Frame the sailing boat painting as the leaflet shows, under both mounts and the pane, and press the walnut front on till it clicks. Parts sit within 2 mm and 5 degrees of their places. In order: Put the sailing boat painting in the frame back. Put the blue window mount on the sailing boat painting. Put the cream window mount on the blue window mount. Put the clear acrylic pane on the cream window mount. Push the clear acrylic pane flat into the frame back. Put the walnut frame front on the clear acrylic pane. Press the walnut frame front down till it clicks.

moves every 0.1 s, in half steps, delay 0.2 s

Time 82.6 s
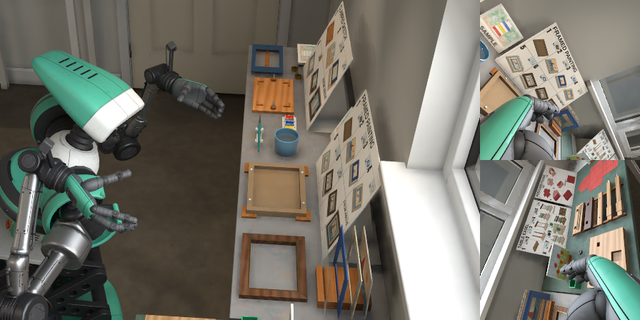C537 R450744532596510526520539410096t515488623i521606624m504606625r487607622l472604602e393797494 L484762655519487403404475485096t515512623i521394624m504394625r487393622l472396602e417840710

hold
R498494499 L498494499
R496484499e499486496 L496482499e491480505
R491470498501500498500e500470492 L496468499501500498500e481462505
R478450494502500493500e495458491 L493454498e470444504
R463434487502500491500e487452491 L495448497e471438502
R454418484503500489500e479444493 L496438499e478430502
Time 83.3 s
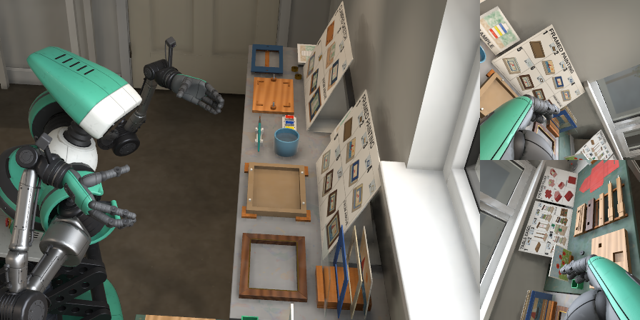C537 R448737531596508526521539410096t515488623i521606624m504606625r487607622l472604602e393792493 L483755655518487403404476485096t515512623i521394624m504394625r487393622l472396602e415833711

R454420486503500489500e479446493 L498442501500500500500e479434500
R461432488504500491500e481452493 L500452500e476442496
R466440489504500491500e484458494 L502458499e476446494
R466440489504500491500e484458494 L502456499e478446494
R466438489504500491500e484456494 L500456500e478444496
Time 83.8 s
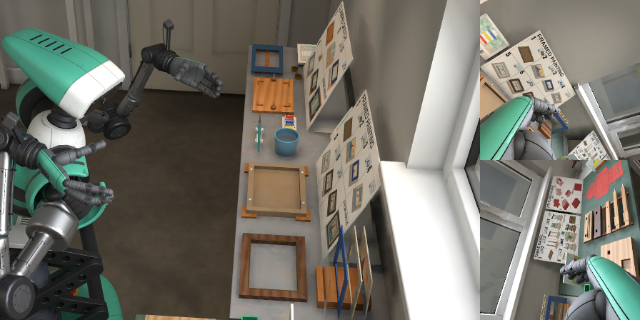C537 R437718528597498526524540411096t515488623i521606624m504606625r487607622l472604602e388779491 L482741655518487403404476485096t515512623i521394624m504394625r487393622l472396602e409816710

R468444490502500493500e484458494 L500458500e478446494
R468446490502500493500e486460494 L501460502e478448494
R470446490502500491500e486460496 L502460499e481448493
R470444490502500491500e486460496 L502460499e482448495
R470444490502500493500e486458496 L502458499e484448494
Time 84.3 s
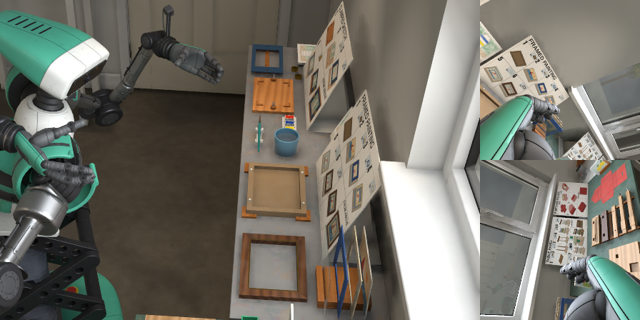C537 R428703525596491526527539412096t515488623i521606624m504606625r487607622l472604602e384768490 L483731655518487403404476485096t515512623i521394624m504394625r487393622l472396602e404803709

R470446490504500493500e486458496 L501458502e484446494
R470446490504500493500e486460496 L502458501e484446494
R473448491502500493500e486462496 L502462501499500502500e484448494
R476454490501500496500e489464497 L502466501e484450494
R481464493501500496500e493472498 L502474501e479456493
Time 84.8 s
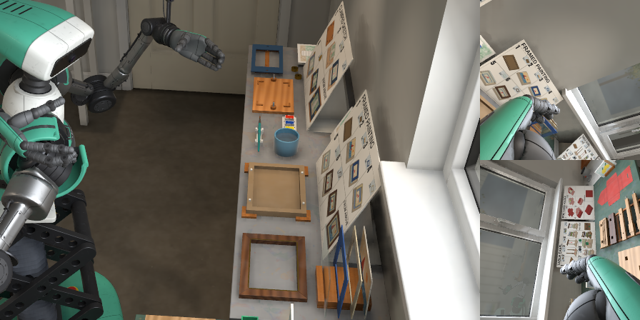C537 R421689523595484525530540413096t515488623i521606624m504606625r487607622l472604602e380757488 L483720655518487403404476485096t515512623i521394624m504394625r487393622l472396602e400789708

R488476495e498482499 L504484501e484468496
L504496501
hold
hold
hold
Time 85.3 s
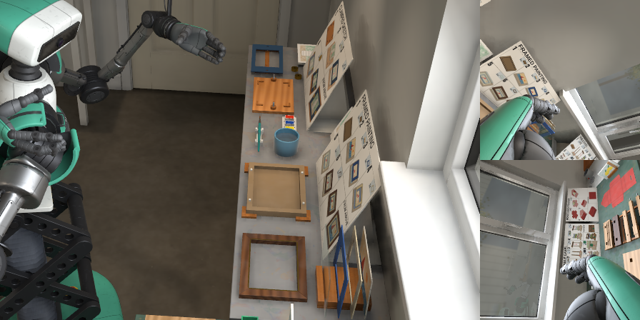C537 R418684522595482525531539413096t515488623i521606624m504606625r487607622l472604602e379753488 L484717655518486403404475486096t515512623i521394624m504394625r487393622l472396602e396783707

hold
hold
B504501496
B511503491
L502500501 B520505484
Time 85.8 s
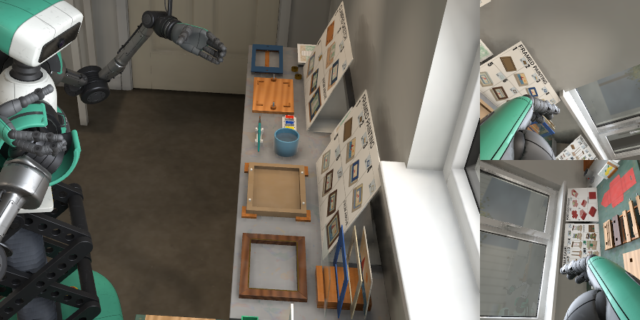C537 R418684522595482525530539413096t515488623i521606624m504606625r487607622l472604602e379753488 L484717655518486403404475486096t515512623i521394624m504394625r487393622l472396602e397783707

B526507479
B532509474
B537510470
B542511466
B546511463
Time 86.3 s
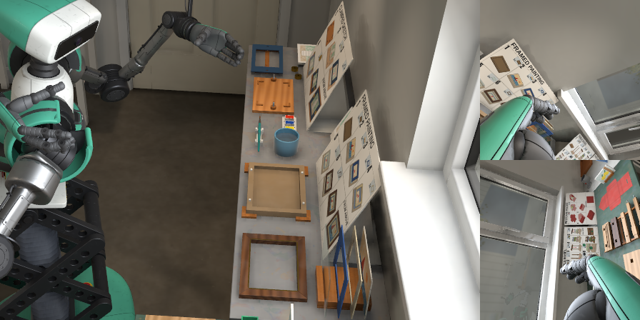C537 R423684525597482519525539411096t515488623i521606624m504606625r487607622l472604602e381753493 L498717653512486402403475492096t515512623i521394624m504394625r487393622l472396602e411783711

L504500500501500502500 B548512462
B549512461
B548512461
B546512462
B543511465
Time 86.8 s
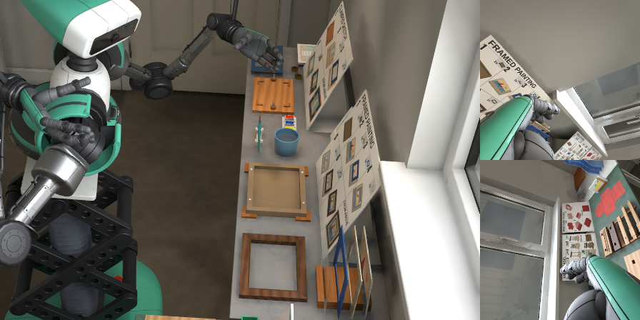C537 R434684531598482504511539409096t515488623i521606624m504606625r487607622l472604602e389753506 L527717647497487401404474506096t515512623i521394624m504394625r487393622l472396602e453783716

B539510468
L497498499 B534509472
B528508477
B522506483
B514504489
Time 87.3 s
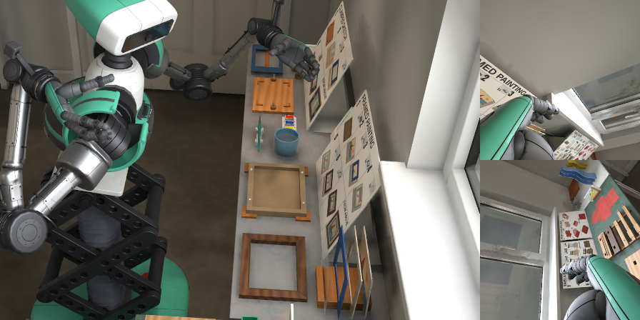C537 R443684534598482494501539408096t515488623i521606624m504606625r487607622l472604602e395753514 L547717639486487402405474517096t515512623i521394624m504394625r487393622l472396602e481783716

hold
hold
hold
E506507
E523529
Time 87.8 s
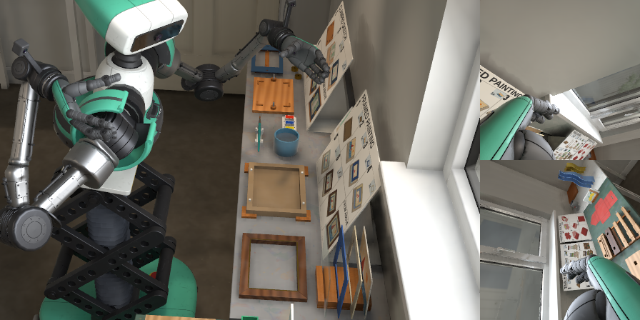C537 R444684534598482492500539408096t515488623i521606624m504606625r487607622l472604602e396753516 L550717638484487402405475518096t515512623i521394624m504394625r487393622l472396602e486782716

E548560
E569586
E576594
E564579
hold
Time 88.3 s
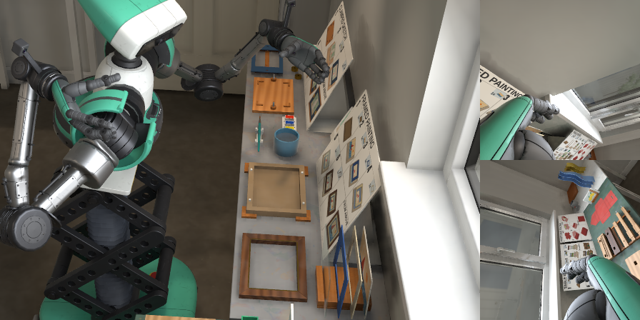C537 R444684535598482492500539408096t515488623i521606624m504606625r487607622l472604602e396753516 L551717638485487402405474518096t515512623i521394624m504394625r487393622l472396602e486783716

hold
hold
hold
hold
hold
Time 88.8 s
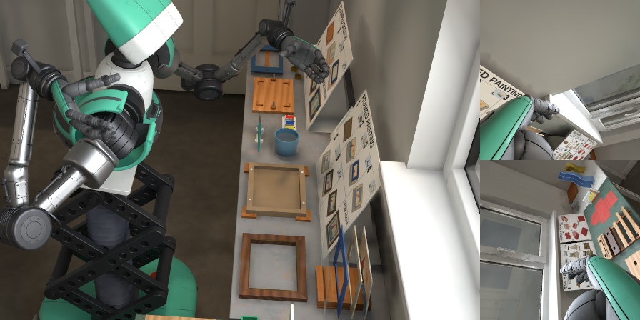C537 R444684535598482492500539408096t515488623i521606624m504606625r487607622l472604602e396753516 L551717638485487402405474518096t515512623i521394624m504394625r487393622l472396602e486783716

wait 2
Li499500500m500513500r500505501
Li496500500m500539491r500528499l501515506
Li495500500m501556468r501559478l505546502
Li496500500m502544454r502557452l507562477
Lm502520462r503531449l505545453
Ll502516461
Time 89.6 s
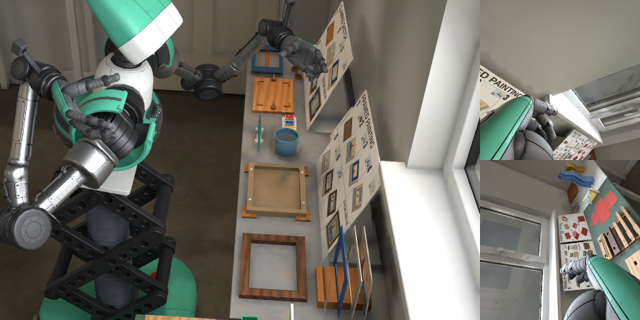C537 R444684535598482492500539408096t515488623i521606624m504606625r487607622l472604602e396753516 L551717638485487402405474518073t515512623i516395624m505452594r489453598l476445602e486783716

Lm500501494l500500480
hold
Lr500500499
Ri501500500r500495501 Ll501500499
Rm501500500r500472499l501485506 Ll501500499
Ri502500500m502500500r501440477l505454502
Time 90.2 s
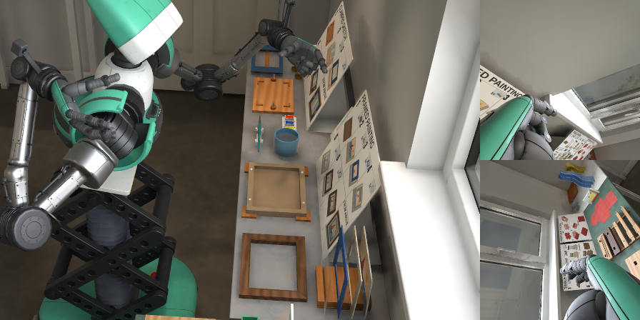C537 R444684535598482492500539408096t515488623i521606624m504606625r487607622l472604602e396753516 L551717638485487402405474518071t515512623i516395624m506457575r490460567l478461561e486782716

Rr502443452l507438477
Rr506470449l506455454
Rr502493473l504484459
Rr500500493
Rr500500496l501500495
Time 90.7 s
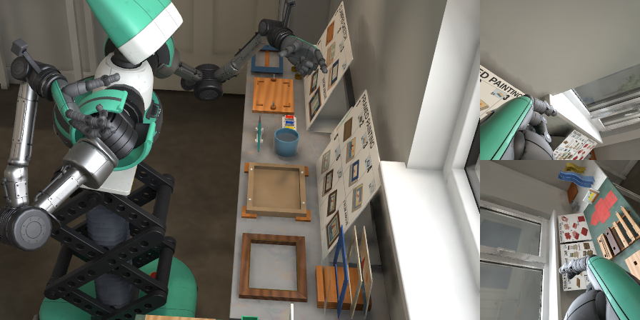C537 R444684535598482492500539408096t515488623i523605624m506606625r490540572l478537571e396753516 L551717638485487402405474518071t515512623i516395624m506457575r490460566l479461560e486783716

Rl501501498
R505498503500498500500
R512498505502494501500
R521498511505488505500
R531496515510484506500
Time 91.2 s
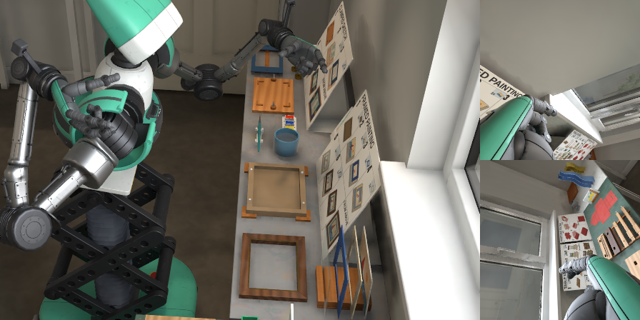C537 R445684535598482493501539408096t515488623i523606624m506606625r491540566l479539560e396753515 L551717638485487402405475518071t515512623i516395624m506457575r490460566l479461560e486783716

R541496523515478509500e499478494
R549496529519474510500e499472494
R554498534522470513500e504466493
R562502540527466518500e511464487
R567506547536464522500e517456485
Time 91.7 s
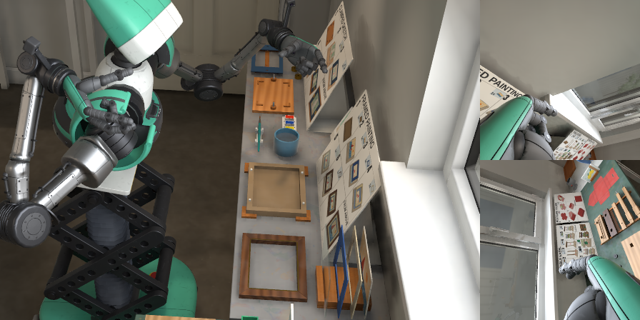C537 R455683540599488508513551415096t515488623i523606624m506606625r491540566l479539560e397746514 L551717638485487402405475518071t515512623i516395624m506457575r490460566l479461560e486783716

R569510555544462526500e517454487
R570512559551462531500e523454486
R569518563559462537500e529460484
R568520567566466543500e537456484
R566522568575470551500e544460485
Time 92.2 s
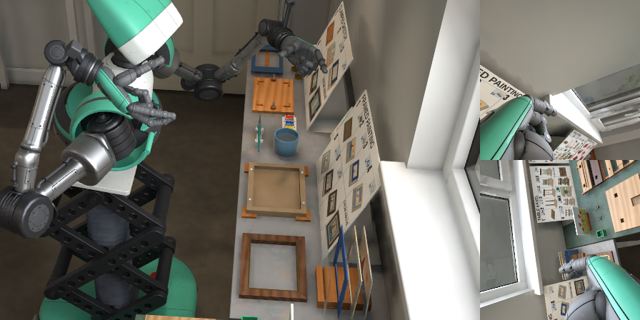C537 R472686554593499537523582447096t515488623i523606624m506606625r491540566l479539560e402735510 L551717638485487402405474518071t515512623i516395624m506457575r490460566l479461560e486782716

R566522568581476560500e546460486
R566522564587482569500e550468487
R565520560590488579500e555472488
R569518553592494588500e559482487
R577518543595500598500e564488490
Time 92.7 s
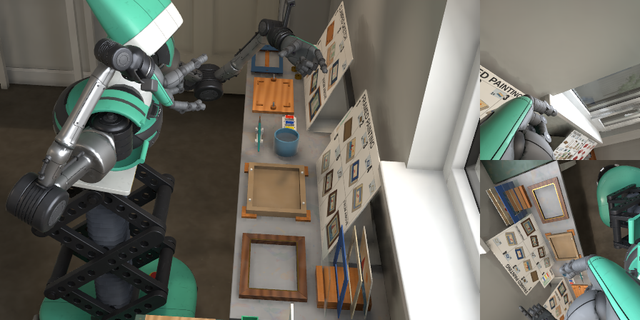C537 R490692570582504558482597518096t515488623i523606624m506606625r491540566l479539560e414725506 L551717638485487402405475518071t515512623i516395624m506457575r490460566l479461560e486783716

R584520532595506606500e566500492
R596526519593512615500e562510493
R609536506590516622500e556516494
R622548494591520626500e555526497
R641564487591528624500e551538499
